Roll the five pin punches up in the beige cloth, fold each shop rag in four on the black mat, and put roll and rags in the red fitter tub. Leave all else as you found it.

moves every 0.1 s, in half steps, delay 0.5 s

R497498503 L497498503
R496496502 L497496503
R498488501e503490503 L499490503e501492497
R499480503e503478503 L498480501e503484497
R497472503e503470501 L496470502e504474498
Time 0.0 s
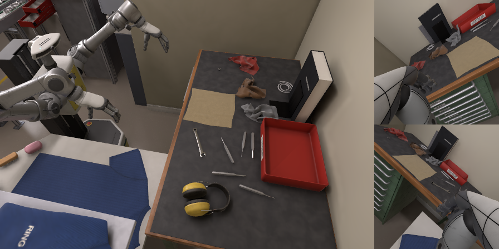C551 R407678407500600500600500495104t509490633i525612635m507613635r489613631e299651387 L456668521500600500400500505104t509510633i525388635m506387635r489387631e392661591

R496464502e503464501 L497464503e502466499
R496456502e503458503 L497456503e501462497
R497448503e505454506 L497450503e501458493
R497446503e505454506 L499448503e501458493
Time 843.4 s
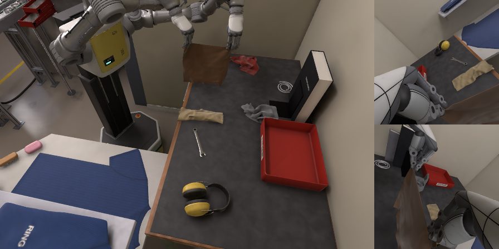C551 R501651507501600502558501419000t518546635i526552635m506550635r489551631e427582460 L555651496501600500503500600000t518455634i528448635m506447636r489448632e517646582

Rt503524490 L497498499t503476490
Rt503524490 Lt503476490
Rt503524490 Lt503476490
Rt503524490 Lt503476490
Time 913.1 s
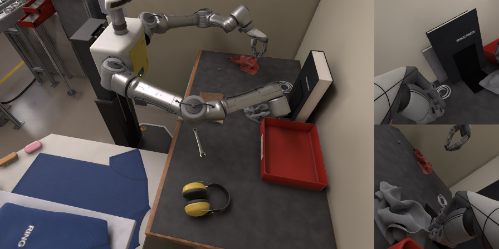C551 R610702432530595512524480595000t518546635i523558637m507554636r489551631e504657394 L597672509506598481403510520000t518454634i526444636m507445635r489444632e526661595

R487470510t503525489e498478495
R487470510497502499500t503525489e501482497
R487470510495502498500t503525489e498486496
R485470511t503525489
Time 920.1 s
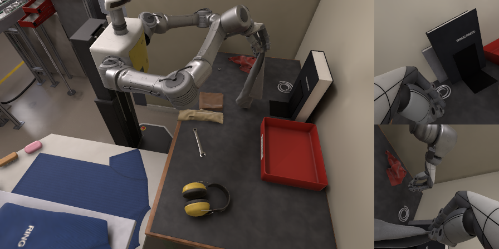C551 R582633462558579478544493590000t518546635i523558637m507553636r489551631e493618382 L597672509507598481403510520000t518454634i526444636m507445635r489444632e526661595

Rt503524489
Rt503524489
Rt503525490
Rt503525490
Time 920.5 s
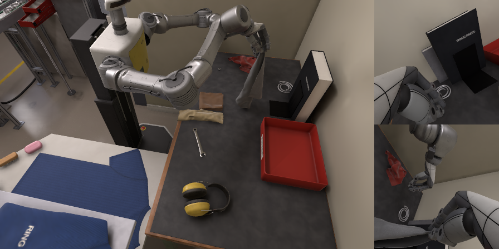C551 R582633462558579478544493590000t518546635i523558637m507554636r489551631e493618382 L597672509507598481403510520000t518454634i526444636m507445635r489444632e526661595

R497496499501504502500t503525490 L496498500498502501500t499503500i500497500m500495500r500495500
R497494499503506503500t503525489 L496500500495504502500t498513501i501488502m500490501r500485501
R496492500506510504500t503524489 L494500501493504503500t497519501i500483501m500485501r500482500
R495490498507512506500t503524489 L494500501491506504500i499486499m499488500
R495488498509516509500t503524490 L493502499486508504500i499491499m500489500r500493499
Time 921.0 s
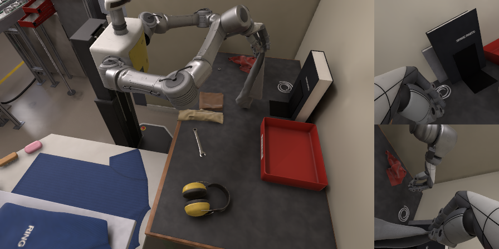C551 R582633462558579478544493590000t518546635i523558637m507554636r489551631e493618382 L597672509507598481403510520000t518454634i526444636m507445635r489444632e526661595

R497488497511518510500t503525490 L491504500485510505500i499496499m500494500
R497488497511520510500t503525490 L491504500484512507500
R494488496511520510500t503524490 L491504500484512507500
R496488495510518508500t503524490 L491504500485510505500
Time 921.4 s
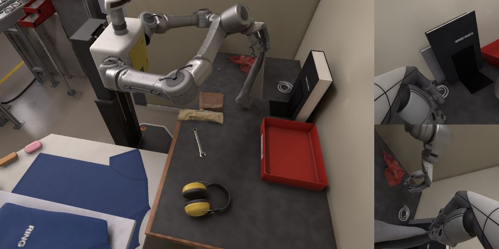C551 R582632461553581477550491586000t518546635i523558637m507553636r489551631e493617383 L596672509503597476403509523024t515470635i526429636m507431635r489428632e525662597

R496488495510518508500t503524490 L491504500485510505500
R495488498511520510500t503524490 L490504498484510507500
R495490498513520509500t503524490 L490504498484510507500
R496490495513520509500t503524489 L490504498485510507500
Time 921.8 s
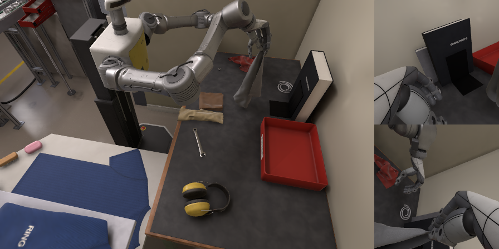C551 R581630461543587478563489577000t518547635i523558637m507554636r489551631e494615385 L594673508496593465405508530032t515473635i525425635m507426635r489425631e523665600

R497490493513520509500t503524489 L490506498485510507500
R495492494512518508500t503524489 L491506495484510507500
R496492495512518508500t503524490e501492506 L489506496485508507500
R496494495512518508500t503524490 L489506496485506507500
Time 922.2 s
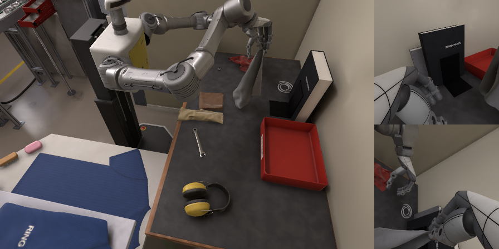C551 R581628461534592480574487566000t518547635i523559637m507554636r489551631e495613387 L592674508489588454407507537032t515474635i525425635m507426635r489425631e521669602

R494494496514520507500t503524490 L489504496485506507500
R493494494513520505500t503524490 L489506494486506508500
R495494494513518505500t503524490 L489504494486504508500
R495496494515518504500t503524490 L489506494486502508500
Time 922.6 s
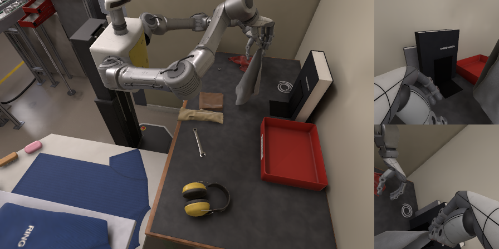C551 R580627460525596485583487554000t518547635i523558637m507553636r489551631e495612388 L591676507481582446410507542032t515474635i525425635m507426635r489425631e519673603

R495498494517518503500t503524490i498481493 L489506494486502508500
R495496494514518502500t503524489 L487506495488502508500
R493496494514520502500t503524489 L487508495488502508500
R493496494516520501500t503524489m499491495 L488506492488500508500
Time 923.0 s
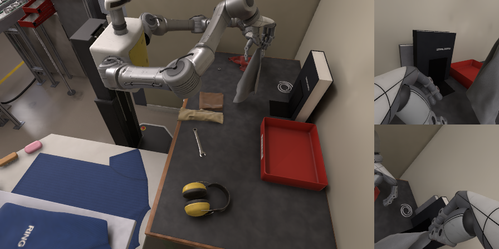C551 R579626459519598492591486540000t518547635i523559637m507553636r489551631e494611388 L588677506474574438411506545032t515474635i525425635m507426635r489425631e517676603

R495498494516518501500t503524490 L488508492486500508500
R495498494516518501500t503524490 L487508491488500508500
R495498494516518501500t503524490 L485508491489500509500
R493498494516518501500t503524490 L485506491489500509500
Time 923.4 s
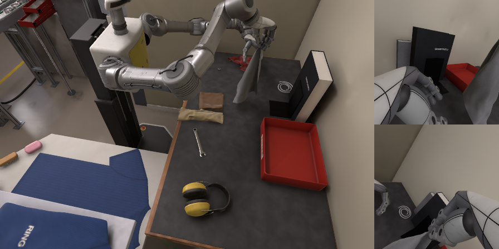C551 R579625459516599501596484525000t518547635i524556636m507554636r489551631e494612387 L586679505469566432411505546032t515474635i525425635m507426635r489425631e516681604

R493496494516518501500t503524490 L486506493488498508500
R493496494518518501500t503524490 L485508491486498508500
R494498496517520499500t503524489 L485510491487500510500
R493500494516520501500t503524489 L485510491489500509500
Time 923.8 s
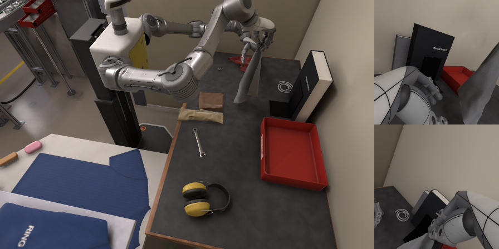C551 R578625458516598511598483509000t518547635i524557636m506554637r489551631e493614385 L584680503465558426411503545032t515474635i525425635m507426635r489425631e514685604

R493500494514518502500t503524489 L487508491488500508500
R494498496513514500500t503524490e498502496 L487506491490500507500
R495498498512512501500t503524490 L488506492492500506500
R494498496509510500500t503524490 L490502493493500503500
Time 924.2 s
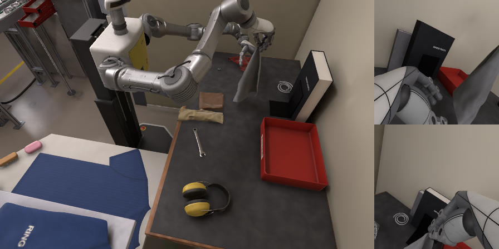C551 R577625458518596521598484493000t518547635i524557636m506554637r489551631e492615383 L581682501462548421410502544032t515474635i525425635m507426635r489425631e511690604

R497498497504508500500t503524489 L493502494495500502500
R497498497503504501500t503524489
Rt503524489
Rt503524490
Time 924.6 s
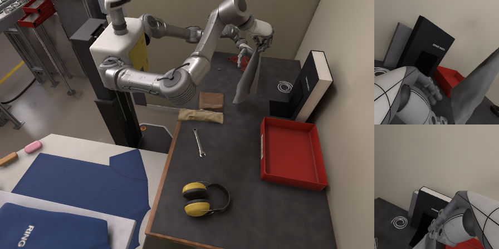C551 R577625458519594529597486480000t518547635i524557636m506554637r489551631e492616382 L579684499459540418410500544032t515474635i525425635m507426635r489425631e509694603

Rt503524490
Rt503524490
Rt503524489
R499498498t503524489
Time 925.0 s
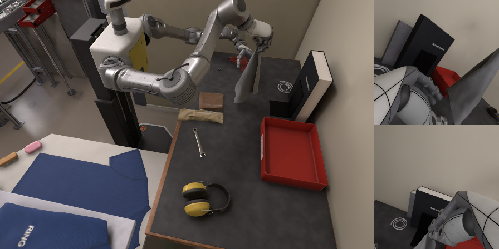C551 R577625457520593530596487476000t518547635i524557636m506553636r489551631e491616381 L578684499459537417410500544032t515474635i525425635m507426635r489425631e508696603

Rt503524489
Rt503524490
Rt503524490
Rt503524490
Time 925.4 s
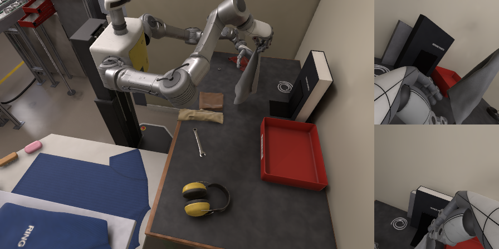C551 R577625457520593530596487476000t518547635i524557636m506554637r489551631e491616381 L578684499459537417410500544032t515474635i525425635m507426635r489425631e508696603

Rt503524489
Rt503524489
Rt503524489
Rt503524490
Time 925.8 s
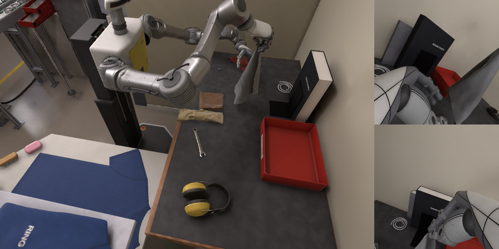C551 R577625457520593530596487476000t518547635i524557636m506554637r489551631e492616381 L578684499459537417410500544032t515474635i525425635m507426635r489425631e508696603

Rt503524490
Rt503524490
Rt503524489
Rt503524489
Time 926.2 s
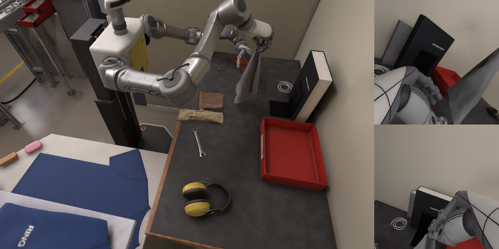C551 R577625457520593530596487476000t518547635i524557636m506553637r489551631e492616381 L578684499459537417410500544032t515474635i525425635m507426635r489425631e508696603

Rt503524489
Rt503524490
Rt503524490
Rt503524490
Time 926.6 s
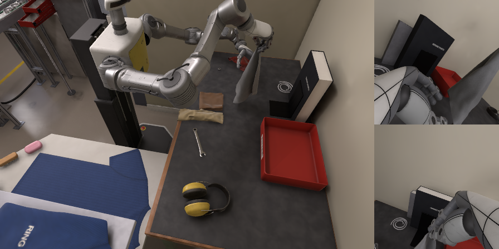C551 R577625457520593530596487476000t518547635i524557636m506554637r489551631e492616381 L578684499459537417410500544032t515474635i525425635m507426635r489425631e508696603

Rt503524489
Rt503524489
Rt503524489
Rt503524490
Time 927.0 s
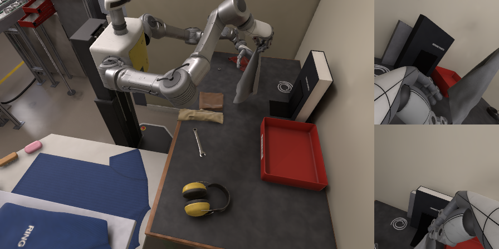C551 R577625457520593530596487476000t518547635i524557636m506554637r489551631e492616381 L578684499459537417410500544032t515474635i525425635m507426635r489425631e508696603

Rt503524490
Rt503524490
Rt503524489
Rt503524489
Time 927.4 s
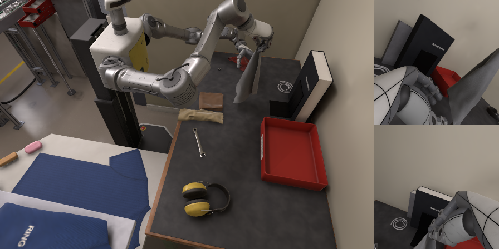C551 R577625457520593530596487476000t518547635i524557636m506553637r489551631e492616381 L578684499459537417410500544032t515474635i525425635m507426635r489425631e508696603

Rt503524489
Rt503524490
Rt503524490
Rt503524490
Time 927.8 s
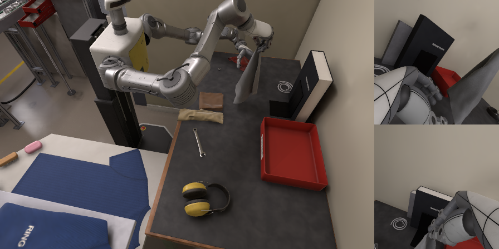C551 R577625457520593530596487476000t518547635i524557636m506554637r489551631e492616381 L578684499459537417410500544032t515474635i525425635m507426635r489425631e508696603

Rt503524489
Rt503524489
Rt503524489
R497500497t503524490 L497492499
Rt503524490e501498497 L497484499e504482500
Rt503524490e503492497 L496476500e504474498
Rt503524489e504490494 L496472500e503470497
Rt503524489e504490494 L497468499e502468495
R497500499t503524489e504488494 L497464499e504464494
Rt503524490e504486494 L497460499e504462494
Rt503524490e504486494 L497460499e504460494
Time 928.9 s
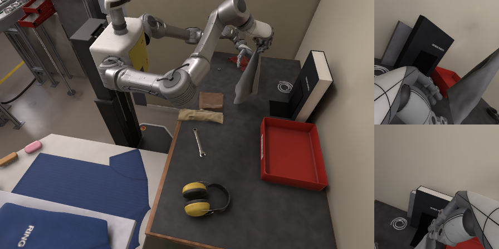C551 R577625457520593530596487476000t518547635i524557636m506554637r489551631e491615381 L578682499459537417410500544032t515474635i525425635m507426635r489425631e508692603

Rt503524490e504486494 L497458499e504460494
Rt503524489e502488495 L497460499e504464494
Rt503524489e503488497 L497464499e505466496
Rt503524489e503490497 L497468499e505470496
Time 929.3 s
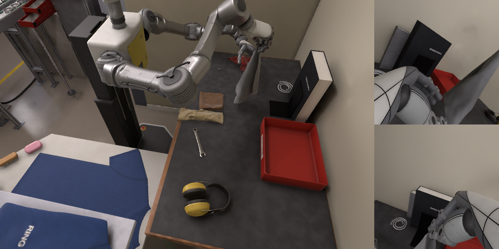C551 R577625457520593530596487476000t518547635i524556636m506553637r489551631e492611379 L578675499459537417410500544032t515474635i525425635m507426635r489425631e508685603

R497496499t503524490e504492498 L497474499e504476494
Rt503524490e502496499 L497482499e504484494
Rt503524490 L497488499e504492494
Rt503524489
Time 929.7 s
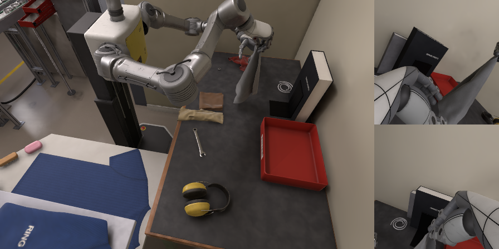C551 R577625457520593530596487476000t518547635i524557636m506554637r489551631e492608377 L578666499459537417410500544032t515474635i525425635m507426635r489425631e508677603

Rt503524489
Rt503524489
Rt503524490
Rt503524490
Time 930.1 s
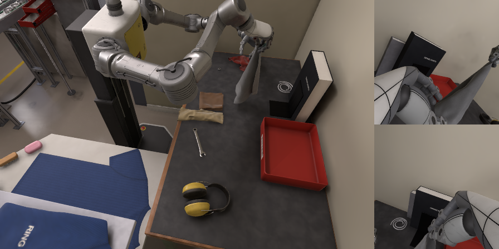C551 R577625457520593530596487476000t518547635i524557636m506554637r489551631e492606377 L578662499459537417410500544032t515474635i525425635m507426635r489425631e508673603

Rt503524490
Rt503524489
R499498498t503524489 B499500500
R504498498t503524489 B497500500
R505496498t503524490 B495500500
R507496497t503524490 B493500500
R510496498t503524490 B492500500
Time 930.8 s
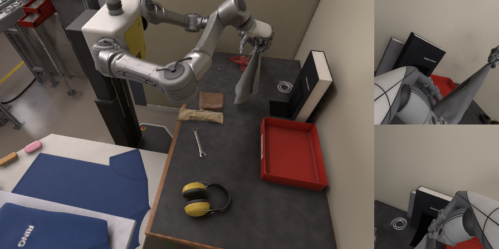C551 R577625457520593530596487476000t518547635i524557636m506554637r489551631e492606377 L578662499459537417410500544032t515474635i525425635m507426635r489425631e508673603

R514498496t503524489 B491500500
R520498495t503524489 L497498499 B489499500
R522500494t503524489 B488499501
R522498494t503524490 B487500501
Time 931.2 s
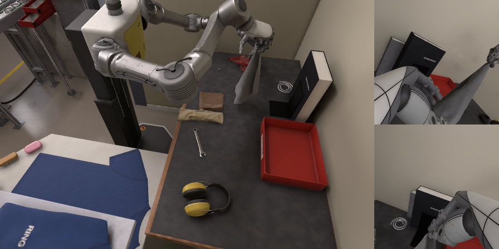C551 R577625457520593530596487476000t518547635i524556636m506554637r489551631e490606378 L577662499459537417410500544032t515474635i525425635m507426635r489425631e506673604

R523498494t503524490 B486500500
R524498495t503524490 B485500500
R526498495t503524489 B485500500
R528498494t503524489 B484499500
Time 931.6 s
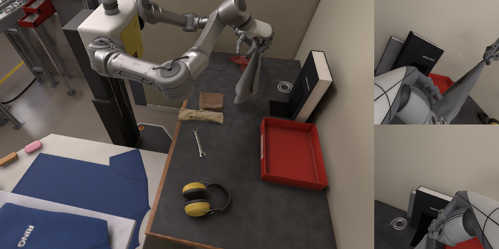C551 R577625457519593530596488476000t518547635i524556636m506554637r489551631e488607380 L572662500459537417410500544032t515474635i525425635m507426635r489425631e502673604

R529498491t503524489 B483499500
R527496492t503524490 B483500500
R526496495t503524490 B484500500
R529498496t503524490 B484499500
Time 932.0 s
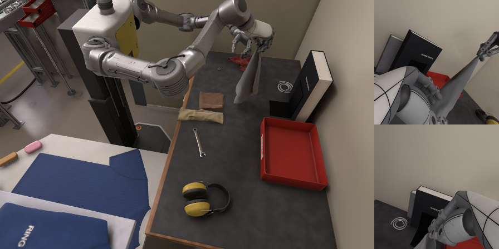C551 R577625458519593530596488476000t518547635i524557636m506554637r489551631e484607384 L565662501459537417410500544032t515474635i525425635m507426635r489425631e495673606

R528498494t503524489 B484499500
R524498491t503524489e510500517 B485500500
R523496494t503524489e512494521 B486500500
R523498496t503524490 B487500500
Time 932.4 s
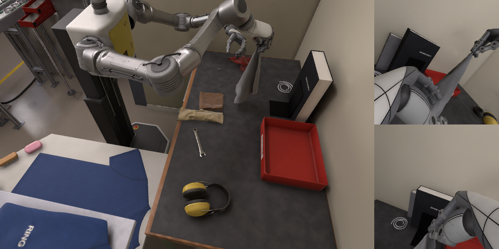C551 R577625457519593531596488476000t518547635i524556636m506554637r489551631e479608389 L559662502459537417410500544032t515474635i525425635m507426635r489425631e488673607

R520498495t503524490 B488500500
R519498494t503524490 B489500500
R517498494t503524489 B490499500
R513498494t503524489 B491499500
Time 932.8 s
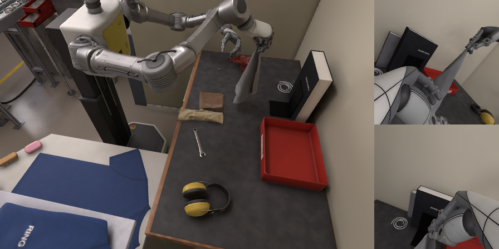C551 R577625457519593530596488476000t518547635i524556636m506554637r489551631e474607394 L553662503459537417410500544032t515474635i525425635m507426635r489425631e482673608

R508498494t503524489 B493500500
R505498496t503524490 B495500500
R504498500t503524490 B497500500
Rt503524490 B498500500
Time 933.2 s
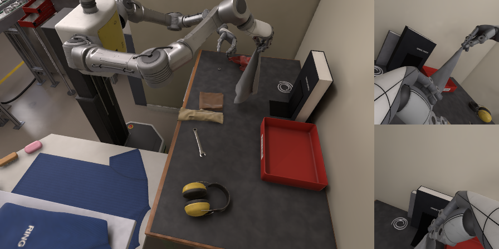C551 R577625458519593531596488476000t518547635i524557636m506554637r489551631e471607398 L548662505459537417410500544032t515474635i525425635m507426635r489425631e477673609

R499498498t503524489
Rt503524489
Rt503524489
Rt503524490
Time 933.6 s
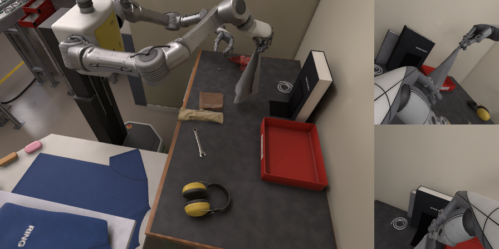C551 R577625457520593530596487476000t518547635i524556636m506554637r489551631e470607400 L545662505459537417410500544032t515474635i525425635m507426635r489425631e475673609

Rt503524490
Rt503524490
Rt503524489
Rt503524489
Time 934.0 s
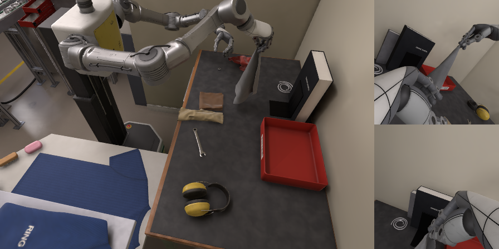C551 R577625457520593530596487476000t518547635i524556636m506554637r489551631e470607400 L544662505459537417410500544032t515474635i525425635m507426635r489425631e474673609

Rt503524489
Rt503524490
Rt503524490
Rt503524490
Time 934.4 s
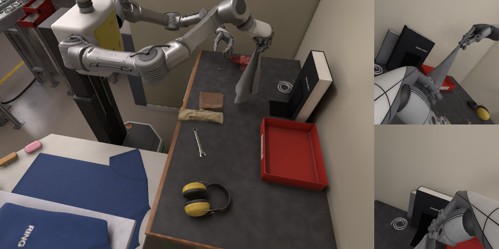C551 R577625457520593530596487476000t518547635i524556636m506554637r489551631e470607400 L544662505459537417410500544032t515474635i525425635m507426635r489425631e474673609

Rt503524489
Rt503524489 L497498497m500499500r500499500
Rt503524489 L492502493504498498500t499504500i500496500m500496500r500496500
Rt503524490 L488508488507498497500t499506500i500494500m500494500r500494500
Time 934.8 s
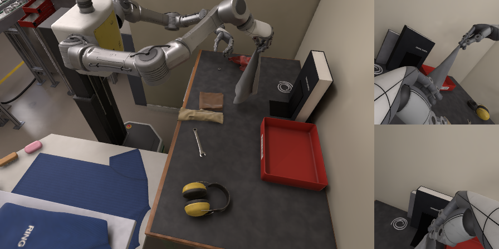C551 R577625457520593530596487476000t518547635i524556636m506554637r489551631e470607400 L544662505459537417410500544032t515474635i525425635m507426635r489425631e474673609

Rt503524490 L483516481511496495500
Rt503524490 L478522475516496491500
Rt503524489 L474530468519494489500
Rt503524489 L470534463523492487500
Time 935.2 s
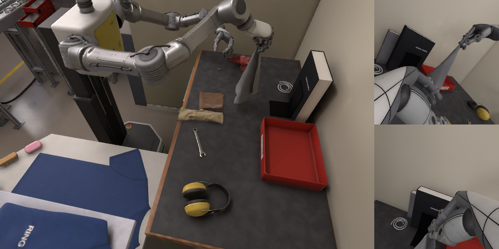C551 R577625457520593530596487476000t518547635i524556636m506554637r489551631e470607400 L544662504460538417410500544033t514474635i525425635m507424635r489424631e474673609

Rt503524489 L469536461524492489500
Rt503524490 L469538461524492489500
Rt503524490 L470538463525492487500
Rt503524490 L471538465525492487500
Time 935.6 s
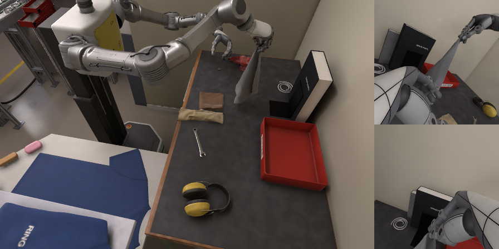C551 R577625457520593530596487476000t518547635i524556636m506554637r489551631e470607400 L541667501464547420409501541043t514479635i525419635m507420636r489419631e474673610

Rt503524489 L471538465525492488500
Rt503524489 L471538465525494488500
Rt503524489 L472540467525494488500
Rt503524490 L472540469526492490500
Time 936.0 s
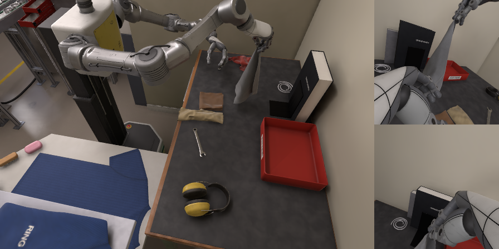C551 R577625457520593530596487476000t518547635i524556636m506554637r489551631e470607400 L536676493473564428407502536044t514479635i525419635m507419636r489419631e475676606

Rt503524490 L474540468526490490500
Rt503524490 L474540468525492488500
Rt503524489 L475540470528492489500
Rt503524489 L476540471528490489500
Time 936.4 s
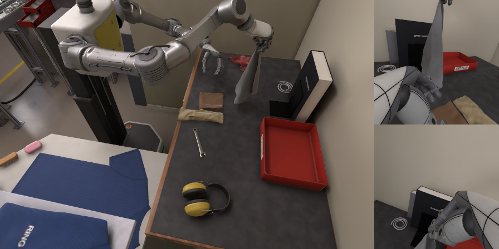C551 R577625457520593530596487476000t518547635i524556636m506554637r489551631e470607400 L530685486484578440405504531044t514479635i525419635m507419636r489419631e476681598

Rt503524489 L478540471528492489500
Rt503524490 L476540471526492490500
Rt503524490 L480534476523492492500
Rt503524490 L483528481519494494500
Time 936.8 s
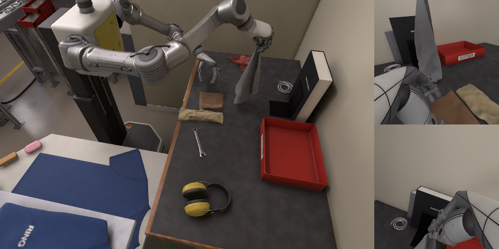C551 R577625457520593530596487476000t518547635i524556636m506554637r489551631e470607400 L526695480494589456403506525044t514479635i525419635m507419636r489419631e478684587

Rt503524489 L487522486515496495500
Rt503524489 L490514492511496495500
Rt503524489 L494506496505498498500
Rt503524489
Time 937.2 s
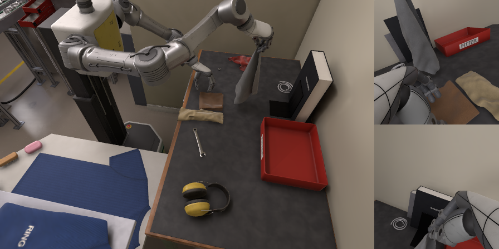C551 R577625457520593530596487476000t518547635i524556636m506554637r489551631e470607400 L522704475503596474402509520044t514479635i525419635m507419636r489419631e480687575

Rt503524490
Rt503524490
Rt503524490 L498500501
Rt503524489 L498502501
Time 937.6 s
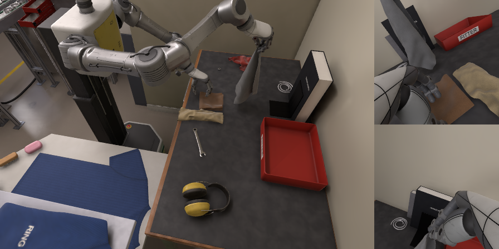C551 R577625457520593530596487476000t518547635i524556636m506554637r489551631e470607400 L520709473508598484402511517044t514479635i525419635m507419636r489419631e480687570

Rt503524489 L498506501501500502500
Rt503524489 L496510502e503496501
Rt503524490 L496514502501500502500
Rt503524490 L496518502503500503500
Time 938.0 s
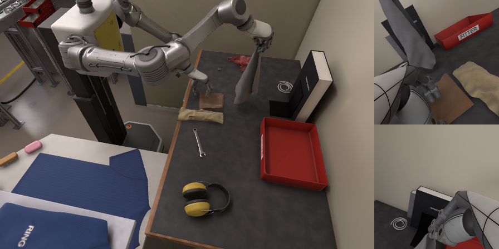C551 R577625457520593530596487476000t518547635i524556636m506554637r489551631e470607400 L520709473508598484402510518044t514479635i525419635m507419636r489419631e481687570

Rt503524490 L496520500
Rt503524489 L497518499501502502500
Rt503524489 L498514501501502502500
Rt503524489 L496510502501500502500
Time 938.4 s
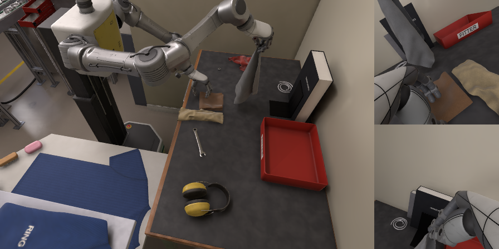C551 R577625457520593531596487476000t518547635i524556636m506554637r489551631e470607400 L519712473506599485402509518044t514479635i525419635m507419636r489419631e480687571

Rt503524489 L496508502
Rt503524490
Rt503524490
Rt503524490
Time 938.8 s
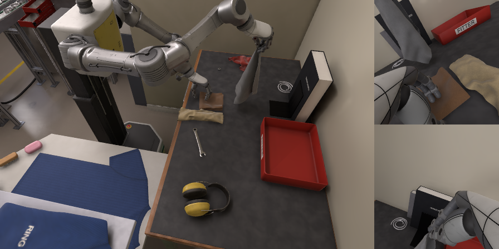C551 R577625457520593531596487476000t518547635i524556636m506554637r489551631e470607400 L519716473504599487402507519044t514479635i525419635m507419636r489419631e480689570

Rt503524489
Rt503524489
Rt503524489
Rt503524490
